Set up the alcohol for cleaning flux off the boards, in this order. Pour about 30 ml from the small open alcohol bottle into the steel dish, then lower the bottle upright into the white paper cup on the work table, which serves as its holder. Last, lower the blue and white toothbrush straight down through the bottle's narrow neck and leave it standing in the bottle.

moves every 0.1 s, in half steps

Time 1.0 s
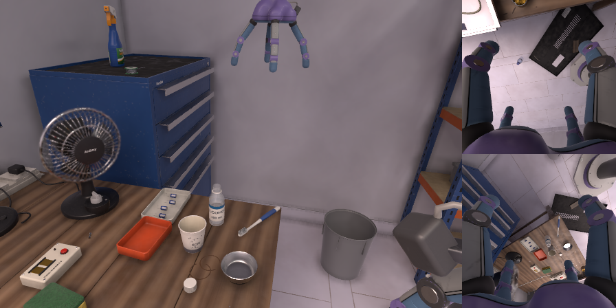C524 R529525480500600500496500400195t500390679i609500679m500609679r391500679 L548559268500600500462500593196t500610679i610500679m500390679r390500679

hold
Ri503500499r497500499
Ri513500494r487500494
Ri523500489r477500489
Ri526500486r474500486
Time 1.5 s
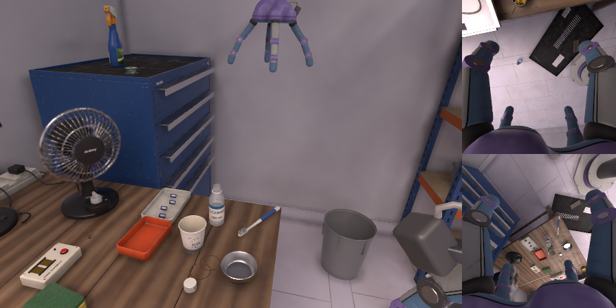C524 R529525480500600500496500400195t500390679i625500672m500609679r375500672 L548559268500600500462500593196t500610679i610500679m500390679r390500679

Ri522500486r478500486
Ri516500488r484500488
hold
hold
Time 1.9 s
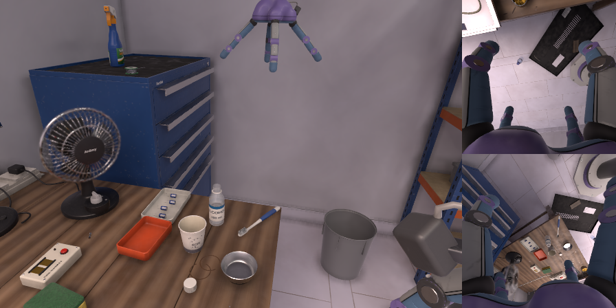C524 R529525480500600500496500400195t500390679i645500659m500609679r355500659 L548559268500600500462500593196t500610679i610500679m500390679r390500679

Rt500501500m500499500
R498504498498496502500t500512500m500488500
R497510495493490503500
R494520491489486506500t500511500m500489500
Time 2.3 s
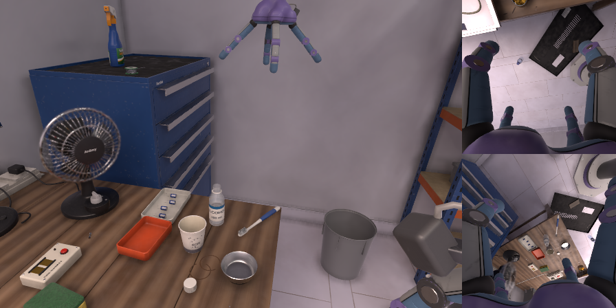C524 R529526479499600497500497400177t500401679i645500658m500598679r355500658 L548559268500600500462500593196t500610679i610500679m500390679r390500679

R492530488484482509500t500507499m500490499
R491540482478478510500t500505500m500489500
R492546474474478511500t500505500m500489500
R494552468472480511500t500506500m500488500
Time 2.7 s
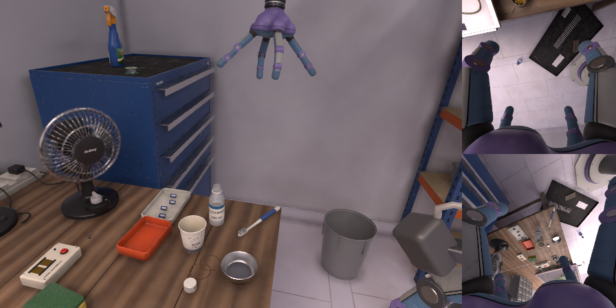C524 R527534474493598480516481403159t500408679i645500658m500586679r355500658 L548559268500600500462500593196t500610679i610500679m500390679r390500679

R495556462470484511500t500508500m500489500
R493560460470484511500t500508500m500489500
R492564456469486513500t500508500m500488500
R485566457471486517500t500508500m500488500
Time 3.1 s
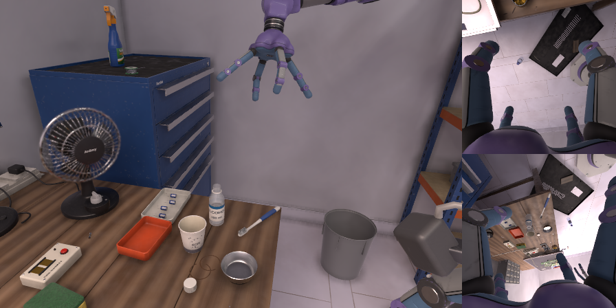C524 R526547465489590457530462412135t500418679i645500658m500573679r355500658 L548559268500600500462500593196t500610679i610500679m500390679r390500679

R482566456474486520500t500508500m500488500
R477566457484484523500t500508500m500488500
R473566457489482526500t500508500m500488500
R467568456497482530500t500510500m500488500
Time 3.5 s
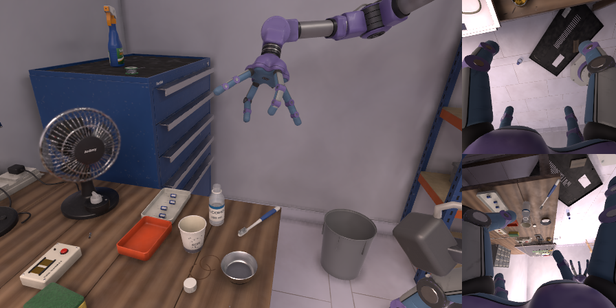C524 R520560455481581445548459423111t500428679i645500658m500559679r355500658 L548559268500600500462500593196t500610679i610500679m500390679r390500679

R462568452505482531500t500511500m500488500
R458570450509484530500t500512500m500487500
R455572447513484529500t500512500m500489500
R453574445515484527500t500512500m500494500
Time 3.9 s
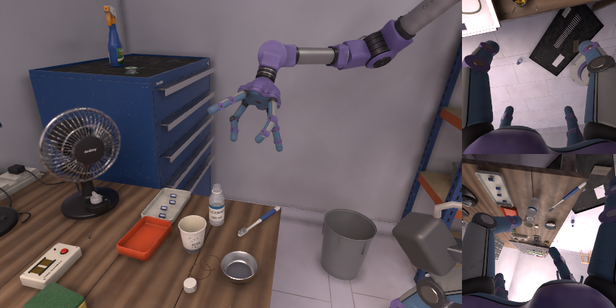C524 R511575444472579446565475428083t500443679i645500658m500545679r355500658 L548559268500600500462500593196t500610679i610500679m500390679r390500679

R451574442518484526500t500512500m500497500
R451574442518486522500t500512500
R453572443519486520500t500502499m500494498
R459570448518488515500t500508497i495500504m500484495r505500504
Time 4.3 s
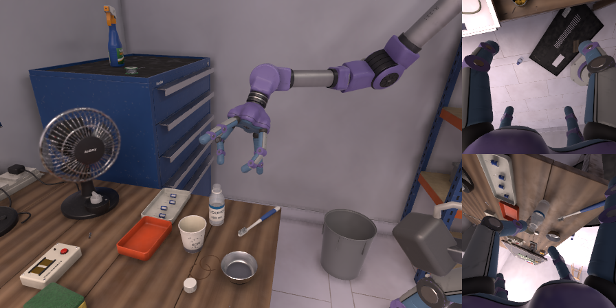C524 R501591431466581452576494436068t500453679i645500658m500541678r355500658 L548559268500600500462500593196t500610679i610500679m500390679r390500679

R467564457514492511500t500503499i500500499m500496499r500500499
R478550474509496506500t500509498i496500503m500493497r504500503
R488534488t500500502i503500497m500509503r497500497
R496518497i503500498r497500498
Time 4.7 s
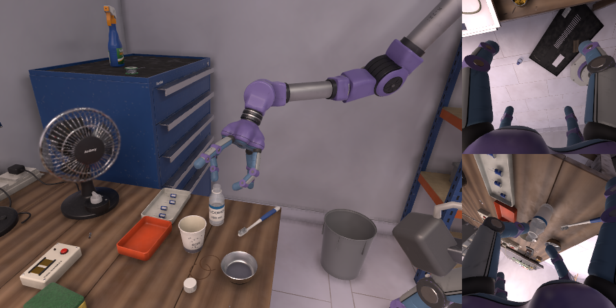C524 R497600426465582454579499438058t500459678i643500659m500537677r357500659 L548559268500600500462500593196t500610679i610500679m500390679r390500679

hold
hold
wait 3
R498500502
hold
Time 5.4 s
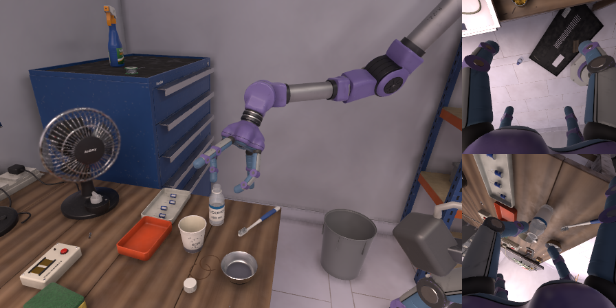C524 R497601426464582455578500438065t500457679i646500657m500542679r354500657 L548559268500600500462500593196t500610679i610500679m500390679r390500679

hold
hold
R496508497
R491518494
R484532487
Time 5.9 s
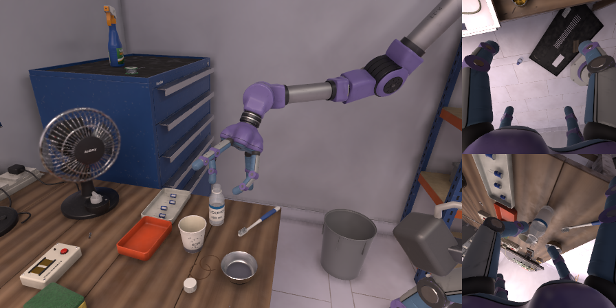C524 R496602426464582455578500438065t500457679i646500657m500542679r354500657 L548559268500600500462500593196t500610679i610500679m500390679r390500679

R481540482t500504500m500497500
R481540480t500504499i498500501m500494498r502500501
R485534483t500505500i499500500m500495500r501500500
R490524488t500502499m500497499
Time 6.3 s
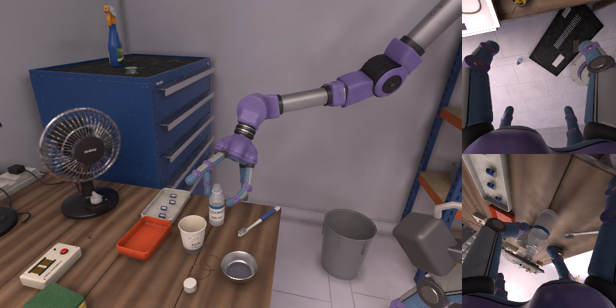C524 R492610422465582455578499438057t500461679i644500659m500538678r356500659 L548559268500600500462500593196t500610679i610500679m500390679r390500679

R493512493t500507498i498500502m500491497r502500502
R498506498t500502499i501500500m500498499r499500500
Rt500507498i498500502m500491497r502500502
Rt500510496i492500506m500486494r508500506
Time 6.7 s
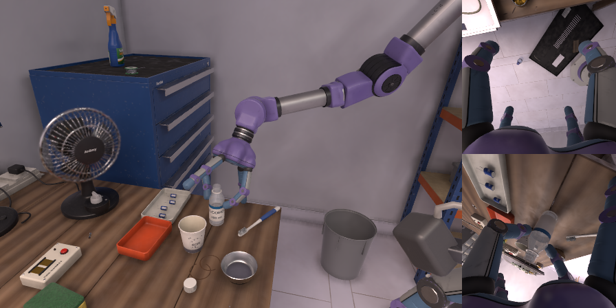C524 R491612421465582455578500438048t500466677i645500658m500533677r355500658 L548559268500600500462500593196t500610679i610500679m500390679r390500679

Rt500509497m500487495r508500506
Rt500508497i492500506m500488495r508500506
Rt500509496i492500506m500488495r508500506
Rt500510496i492500506m500487495r508500505
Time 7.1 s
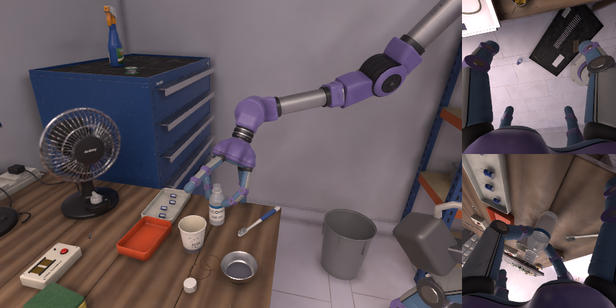C524 R492612421465583456578500438037t500470676i642500661m500527675r365500666 L548559268500600500462500593196t500610679i610500679m500390679r390500679

Rr508500505
Rt500510496i492500506m500487494r508500505
Rt500511496i492500506m500486494r508500505
R500500500500500500500r509500505
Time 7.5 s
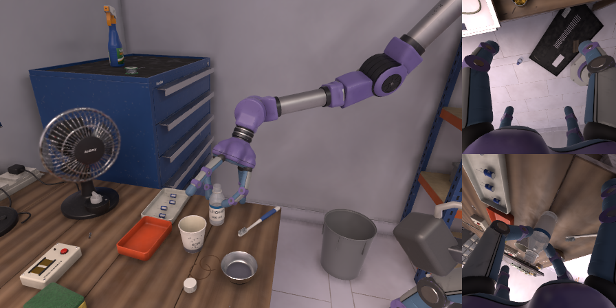C524 R492612421465583456578500438037t500470677i638500663m500527675r375500672 L548559268500600500462500593196t500610679i610500679m500390679r390500679

Rt500511495i492500505m500485493r509500504
Rt500511495i492500505m500484493r507500503
Ri492500505
Ri492500505
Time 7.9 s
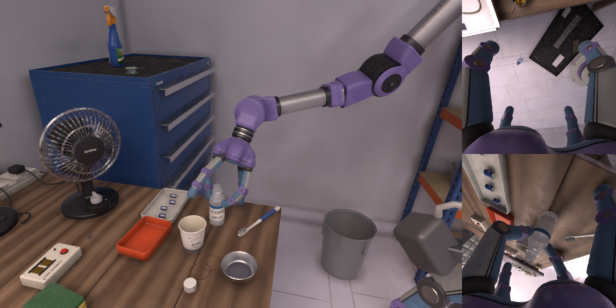C524 R492612421465583457578500438037t500471677i629500670m500527676r383500676 L548559268500600500462500593196t500610679i610500679m500390679r390500679

Rt500512494i492500505r501500501
R500500500500500500500i492500504
Ri492500504
Ri493500503
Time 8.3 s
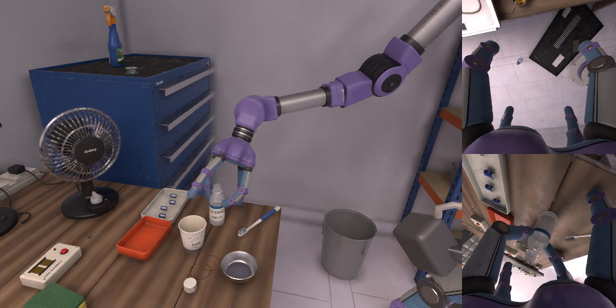C524 R492612421466583457578500438037t500471677i620500675m500527676r384500677 L548559268500600500462500593196t500610679i610500679m500390679r390500679

hold
Rt500510495i498500501m500486493
Rt500504498i501500500m500494497
Rt500499500i502500499m500501500
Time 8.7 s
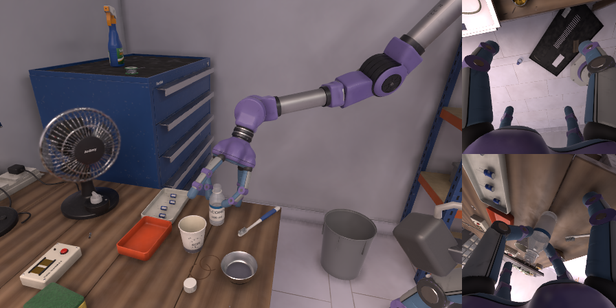C524 R492612421465583457578500438037t500470677i616500676m500527676r384500677 L548559268500600500462500593196t500610679i610500679m500390679r390500679

Rt500497500i502500499m500503500
Rt500497500m500503500
hold
Ri502500499m500502500r498500499
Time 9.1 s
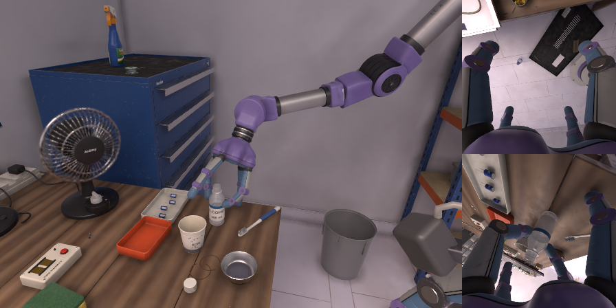C524 R492612421465583457578500438044t500467677i618500676m500530676r384500677 L548559268500600500462500593196t500610679i610500679m500390679r390500679

R500496500t500498501i514500493m500504502r484500492
R500494502t500499502i528500482r470500480
R499494504t500500501i524500484m500500501r474500483
Ri515500488m500501501r484500487
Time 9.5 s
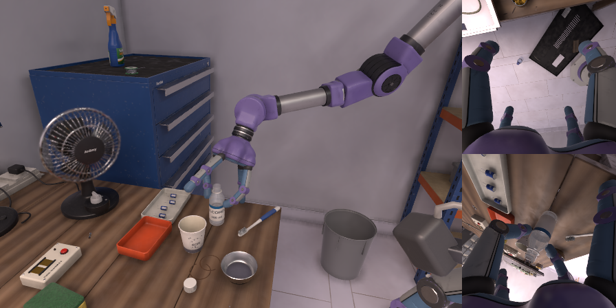C524 R492611422465583457578500438048t500466679i641500662m500533678r360500663 L548559268500600500462500593196t500610679i610500679m500390679r390500679

Rt500504499i504500497m500495499r495500496
R500500498t500503500i502500498m500499501r498500498
Rt500504501m500497501
Rt500503501i501500499m500497501r499500499
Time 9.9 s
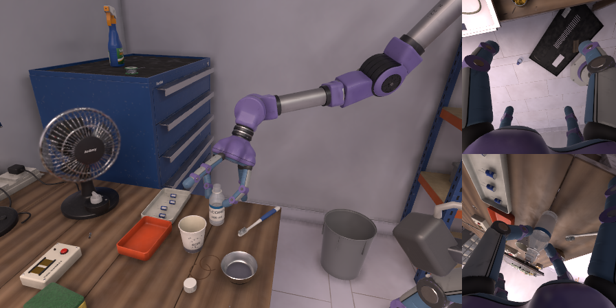C524 R492611422465583457578500438042t500469679i645500658m500531679r355500658 L548559268500600500462500593196t500610679i610500679m500390679r390500679

Rt500504500m500496500
Rt500501500m500499500
Rt500506497i498500502m500492496r502500502
Rt500511494i492500506m500484492r507500506
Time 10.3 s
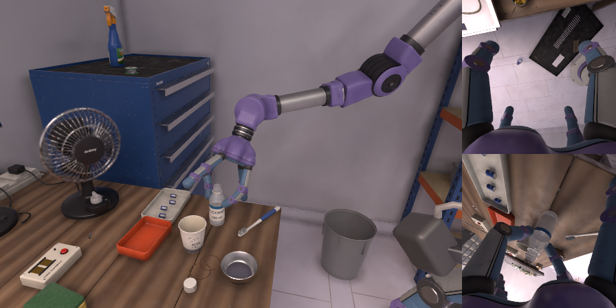C524 R492611422465583457578500438039t500471679i646500658m500530679r354500658 L548559268500600500462500593196t500610679i610500679m500390679r390500679

Rt500516492m500477488
Ri492500506r508500506
Rt500514493i492500506r508500506
Ri492500505r508500506
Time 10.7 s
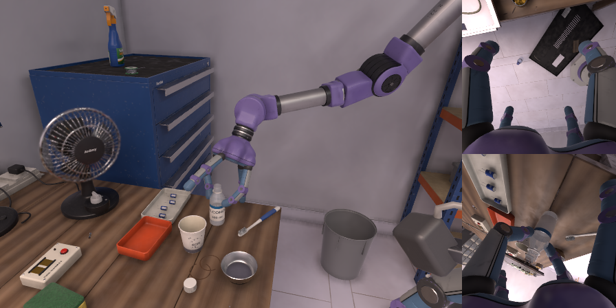C524 R492611422465583457578500438036t500473678i636500665m500528678r363500665 L548559268500600500462500593196t500610679i610500679m500390679r390500679

Ri492500505r508500505
Ri492500505r508500505
Ri492500505m499479489r508500505
R500490500i492500504r508500505
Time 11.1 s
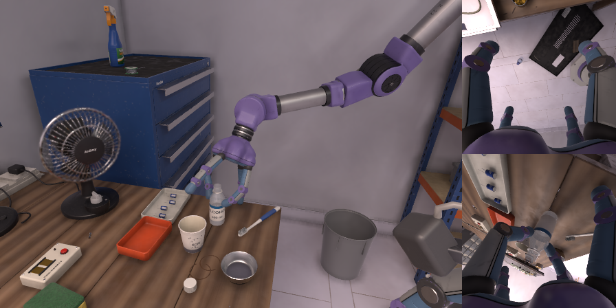C524 R492611422465583457578500438036t500473678i626500671m500528678r373500671 L548559268500600500462500593196t500610679i610500679m500390679r390500679

R500480498i492500504r509500505
R504472489494504497500i493500504
R508470477489508492500
R511476463484512487500i496500502r504500501
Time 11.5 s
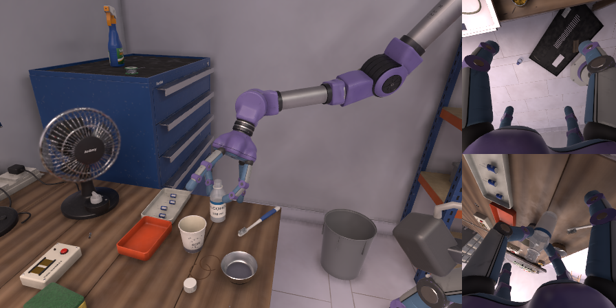C524 R492606419466583455576496435036t500473678i618500676m500528678r381500676 L548559268500600500462500593196t500610679i610500679m500390679r390500679

R515484452479516484500
R516492444475518483500
R516494444473520481500
R517494442473520481500
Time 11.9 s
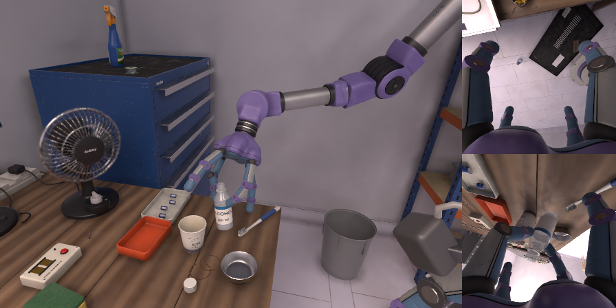C524 R495603409469579447567478429036t500473678i615500677m500528678r384500676 L548559268500600500462500593196t500610679i610500679m500390679r390500679

R519496440473520481500
R519498442473518481500
R519498442473518481500
R517498442473518481500
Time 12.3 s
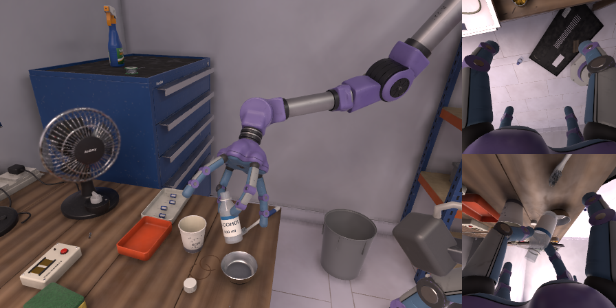C524 R500602395472571435550453427036t500473678i615500677m500528678r384500676 L548559268500600500462500593196t500610679i610500679m500390679r390500679

R519502440475520481500
R519504440475520481500
R521508441475520479500
R519510442475520479500
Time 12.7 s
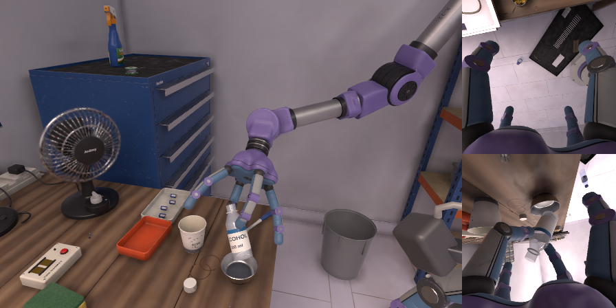C524 R504603382472562427531434432036t500473678i615500677m500528678r384500676 L548559268500600500462500593196t500610679i610500679m500390679r390500679

R519512440475520481500
R521514441475520481500
R520516443475520479500
R519520449479518482500
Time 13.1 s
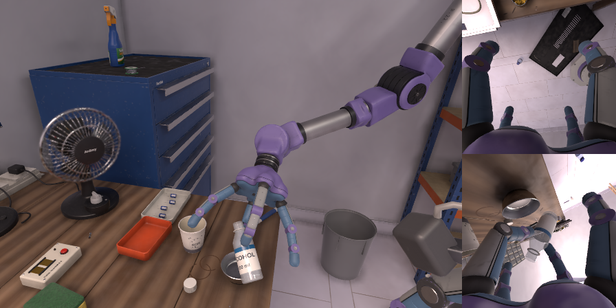C524 R508605370469553421510419442036t500473678i615500677m500528678r384500676 L548559268500600500462500593196t500610679i610500679m500390679r390500679

R515524460484514487500
R511524474489510492500
R504518489
R501510496498502498500
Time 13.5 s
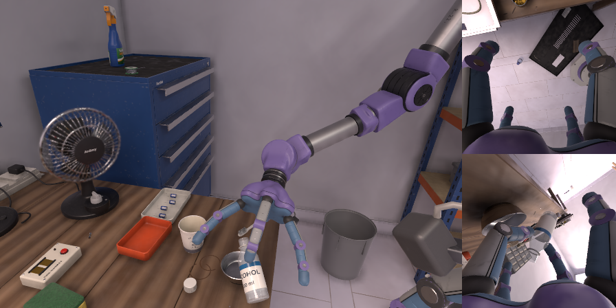C524 R511610363467549419500414448036t500473678i615500677m500528678r384500676 L548559268500600500462500593196t500610679i610500679m500390679r390500679

R500504500
hold
hold
R496498497496502497500
